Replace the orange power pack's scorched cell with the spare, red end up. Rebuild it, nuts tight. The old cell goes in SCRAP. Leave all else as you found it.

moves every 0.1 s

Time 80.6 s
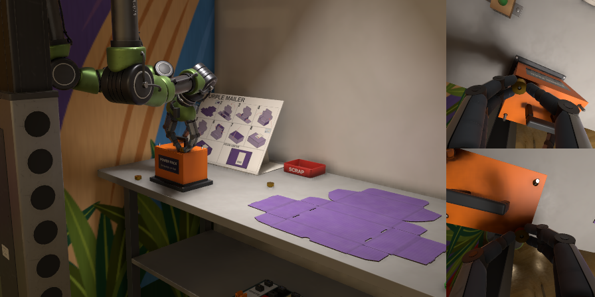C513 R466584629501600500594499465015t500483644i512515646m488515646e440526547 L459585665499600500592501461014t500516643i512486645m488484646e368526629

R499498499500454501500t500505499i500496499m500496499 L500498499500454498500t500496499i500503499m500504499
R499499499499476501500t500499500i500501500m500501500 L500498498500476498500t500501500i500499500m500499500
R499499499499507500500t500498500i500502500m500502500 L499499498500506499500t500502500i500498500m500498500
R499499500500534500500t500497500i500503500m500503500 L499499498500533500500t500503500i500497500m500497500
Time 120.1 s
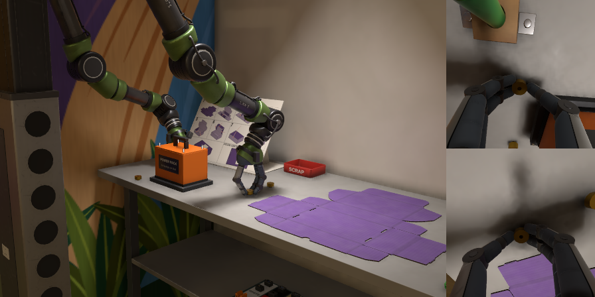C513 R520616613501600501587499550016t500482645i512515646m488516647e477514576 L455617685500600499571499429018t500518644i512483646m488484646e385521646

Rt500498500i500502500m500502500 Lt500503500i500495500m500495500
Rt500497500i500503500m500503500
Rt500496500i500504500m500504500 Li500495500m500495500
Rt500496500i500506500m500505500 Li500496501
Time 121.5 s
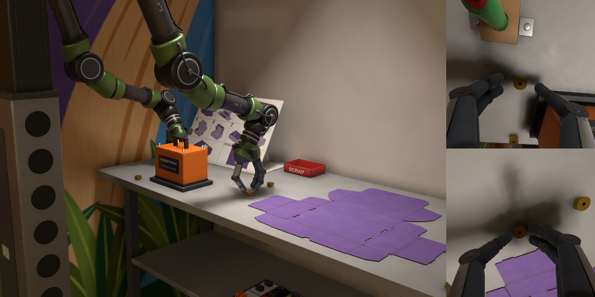C513 R520612614511599509582486556025t500478645i512521646m488520646e466520568 L455612685500600499571499429051t500532646i512464647m488464647e383522644

R489459504501459486500 L499443499t500501500
R484455508497449488500 L500433500i500502500
R478457512494445490500 L500429500
R471461516491443492500 L502427498
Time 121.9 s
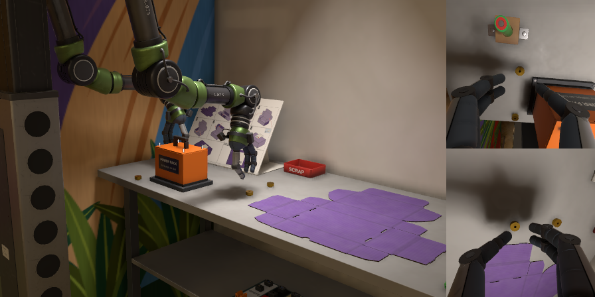C513 R517601615518597516551476583028t500477646i512522647m488522646e454524561 L455596685501600500571499429049t500533646i512467647m488467647e379524641

R466466519490443494500 L504426495
R463471521489443495500 L507427493
R461474522489442497500 L510429490
R460476523488442499500 L513435488
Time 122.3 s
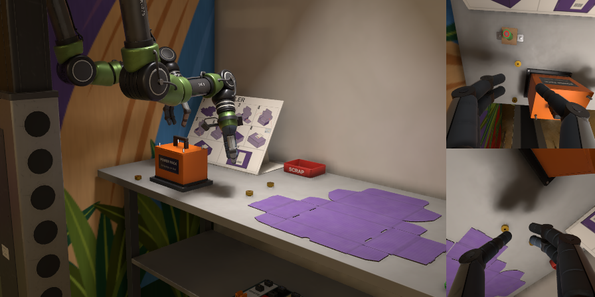C513 R505589622514598517483486598028t500477646i512522647m488522646e447525558 L457570683501600500571499429049t500533646i512467647m488467647e379524640

R460476524487442501500 L514444487
R460476524487442503500 L513456488
R460476524487441505500 L511468491
R460476524486441507500 L507481494
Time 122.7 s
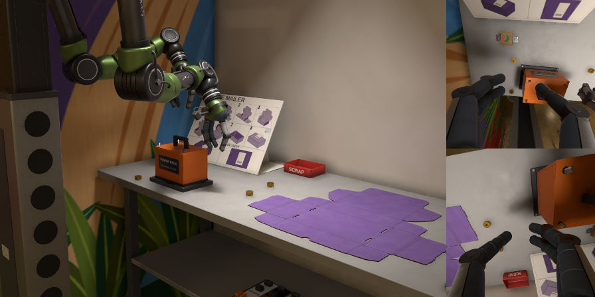C513 R493582630504600508429497570028t500477646i512522647m488522646e444525558 L461555680500600500571499429049t500533646i512467647m488467647e383523642

R460477524487441508500
R460476524490441507500
R460477524495441506500
R460476523499441505500
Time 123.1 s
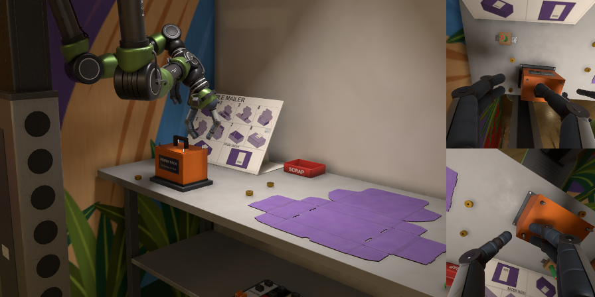C513 R480575637495600495401496514028t500477646i512522647m488522646e443525559 L463553679500600499571499429049t500533646i512467647m488467647e384522642

R460478523501441505500
R459480523503442505500
R462487521503446505500
R472499516503456504500
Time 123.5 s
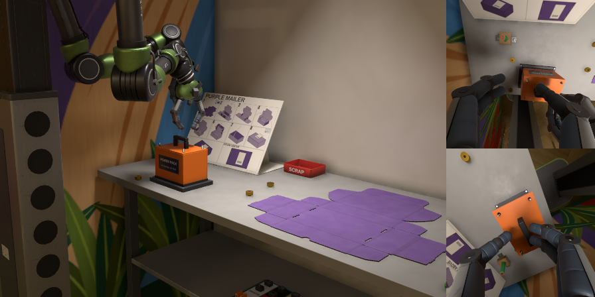C513 R467568645493600493412491453028t500477646i512522647m488522646e441526556 L462552679500600499571499429049t500533646i512467647m488467647e384522642

R482508510502469503500
R491509505502482502500
hold
hold
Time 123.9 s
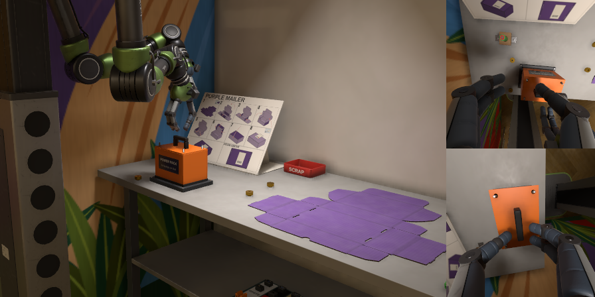C513 R463571647493599493429490430028t500477646i512522647m488522646e441526555 L463553679500600499571499429049t500533646i512467647m488467647e384522642

hold
hold
hold
hold
R500509498
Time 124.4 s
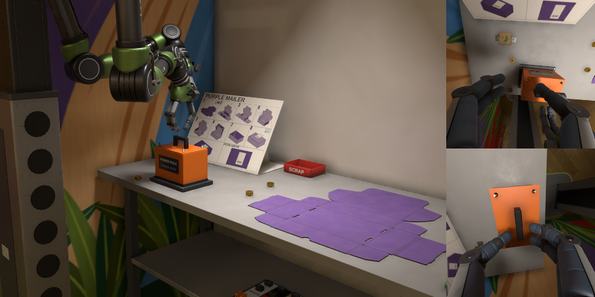C513 R463571647493599493429490430028t500477646i512522647m488522646e441526554 L463553679500600499571499429049t500533646i512467647m488467647e384522642

R501518497
R501524497499500500500
R500524498t500504500i500495500m500497500
R500517498t500505500i500494500m500496500
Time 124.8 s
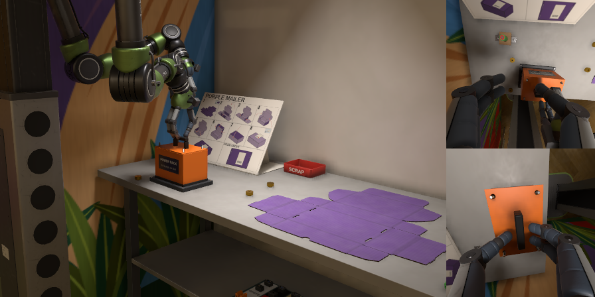C513 R463577647493599492429489430027t500477646i512521647m488521646e441526554 L463553679500600499571499429049t500533646i512467647m488467647e384522642

R500510499t500505500i500494500m500496500
Rt500505500i500494500m500496501
Rt500505500i500494500m500496500
R499500499t500505500i500494500m500495500
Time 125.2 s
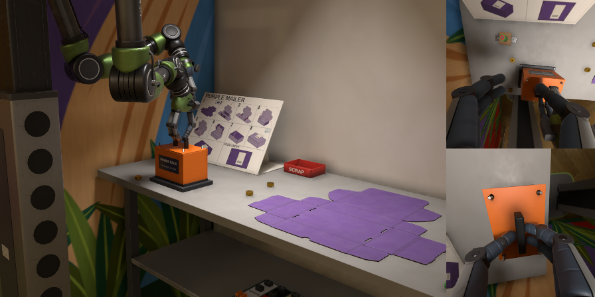C513 R463580647493599492429489430013t500485646i512514647m488516647e441526553 L463553679500600499571499429049t500533646i512467647m488467647e384522642

Rt500505500i500499500m500494500
Rt500500499i500500499m500495500
Rt500502499i500497499m500499500
R499498499t500509497i500491497m500495498
R499496499t500516493i500486495m500490495
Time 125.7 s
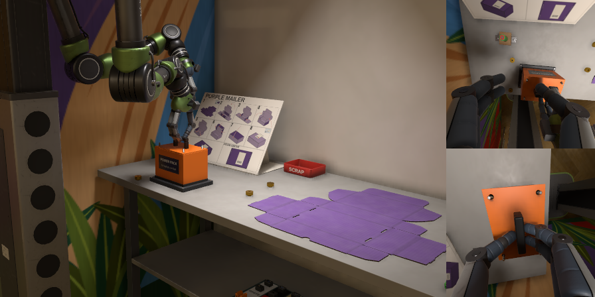C513 R463580647493599492429489430011t500485646i512513647m488513647e441526553 L463553679500600499571499429049t500533646i512467647m488467647e384522642

Rt500521490i500483493m500486493
Rm500486493
Rt500519491
R500498500
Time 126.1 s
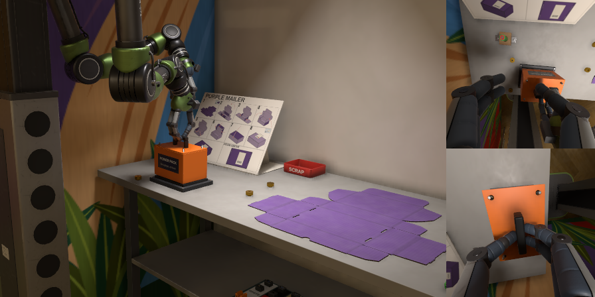C513 R463579647493599492429489430008t500487645i512512647m488513646e441526553 L463553679500600499571499429049t500533646i512467647m488467647e384522642

hold
hold
hold
hold
R499487499 L499491499
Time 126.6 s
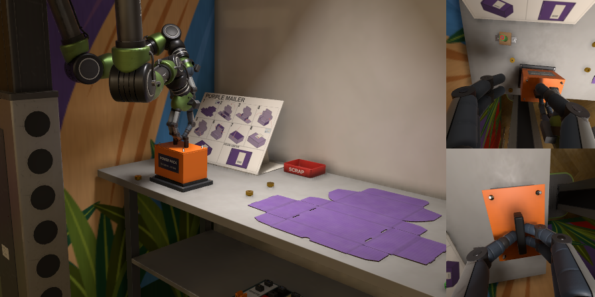C513 R463579647493599492429489430008t500487645i512512647m488513646e441526554 L463553679500600499571499429049t500533646i512467647m488467647e384522642

R499475499 L499481499
R499464499 L499472499
R499458499 L499469499
R499455499 L499472499
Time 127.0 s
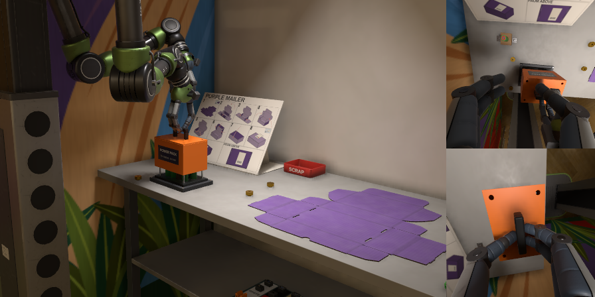C513 R463572647493599492429489430008t500487645i512512647m488513646e441526554 L462547679500600499571499429049t500533646i512467647m488467647e385522644

R499454499 L500477499
R499453500 L499485499
R499453500
R499453499
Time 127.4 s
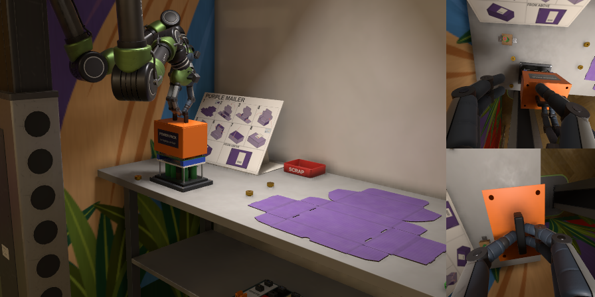C513 R463557647493599492429490430008t500487645i512512647m488513646e441526558 L463540679500600499571499429049t500533646i512467647m488467647e387521645

R502454498500501500500
R516456497500504500500
R532461494500508500500
R549469492499511500500
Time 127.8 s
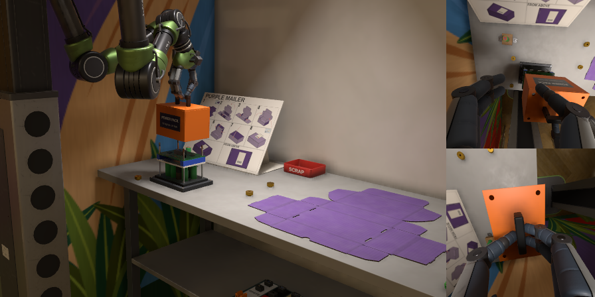C513 R465544647493599493428490432008t500487645i512512647m488513646e443525563 L462540679500600499571499429049t500533646i512467647m488467647e387521645

R560477490499512499500
R567483489499513499500
R569485489500513499500
R570486488500513499500
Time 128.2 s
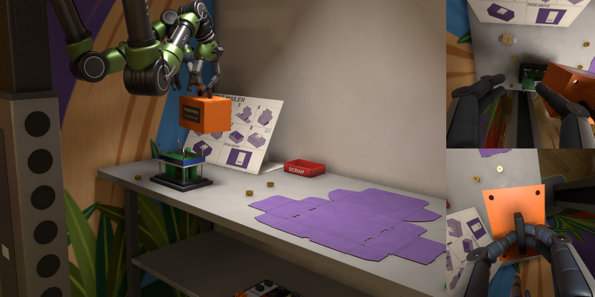C513 R486536644492599493418489443008t500487645i512512647m488513646e449523569 L462540679500600499571499429049t500533646i512467647m488467647e387521645

R569487489500512499500
R565491489499512499500
R557497490499511499500
R541505493499509499500
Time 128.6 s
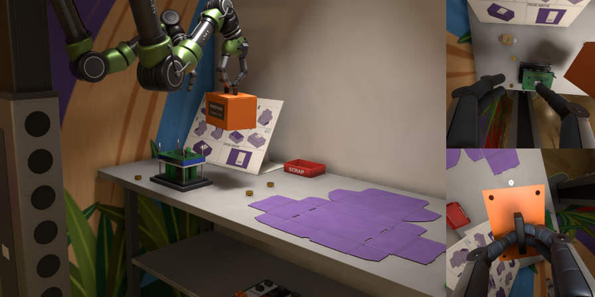C513 R507533641491599494412489454008t500487645i512512647m488513646e457521574 L462540679500600499571499429049t500533646i512467647m488467647e387521645

R525512495500506499500
R512511497
hold
hold
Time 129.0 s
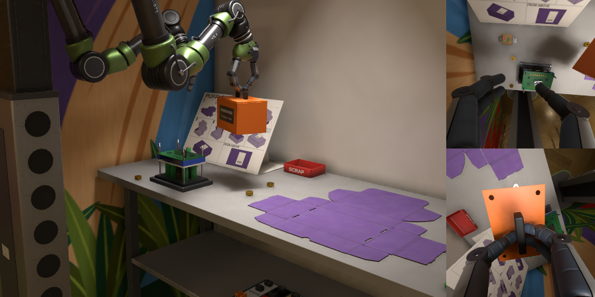C513 R514536640491599494409489459008t500487645i512512647m488513646e459520574 L463540679500600499571499429049t500533646i512467647m488467647e387521645

Rt500518492i500483493m500485494
hold
hold
R499500499 L500501499
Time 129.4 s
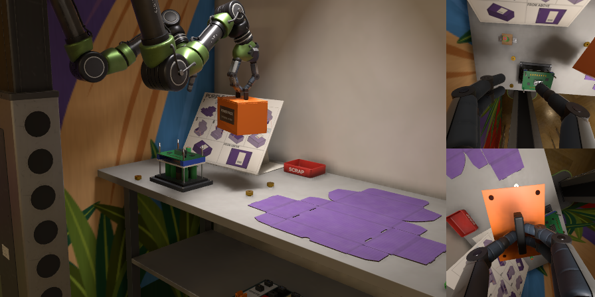C513 R514537640491599494409490459008t500487645i512512647m488513646e459520574 L462540679500600499571499429049t500533646i512467647m488467647e387521645

R499504499e501505501 L499505499e502505501
R499511499e501511502 L499511499e502511501
R499518499e501519502 L499519499e502519501
R499525499e501524501 L499526499e501524501
